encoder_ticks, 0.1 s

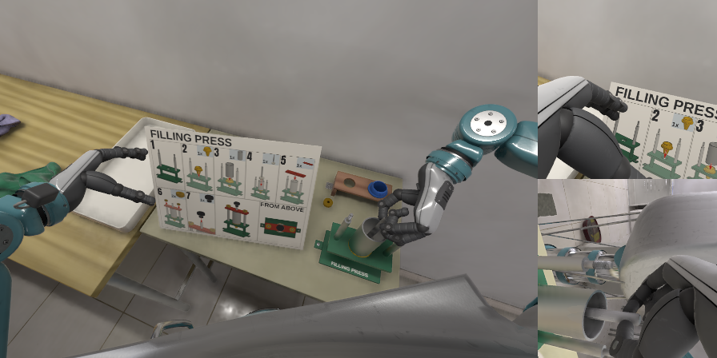R joints 11 77 -23 120 126 -82 -146, 255 -249 210, 19 63 -75, -94 34 5, 0, tips 16 35 105, 19 55 107, 6 45 63. L joints -1 27 4 138 45 -69 53, 412 179 257, 20 -74 -65, -97 -22 -5, 96, tips 15 12 123, 21 -106 124, 4 -106 125. Torso joints 399. Base. Camera 110 -12 625, 56 -10 -82, -18 -98 0
2171,2923,1783,3415,3484,1109,382,0,16,35,105,19,55,107,6,45,63,2039,2357,2096,3618,2557,1263,2651,96,15,12,123,21,-106,124,4,-106,125,399,0,0,2048

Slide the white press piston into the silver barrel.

2165,2902,1770,3390,3463,1104,367,1,19,47,99,21,43,100,6,44,63,2045,2355,2091,3617,2552,1260,2655,96,15,12,123,21,-106,124,4,-106,125,399,0,0,2048
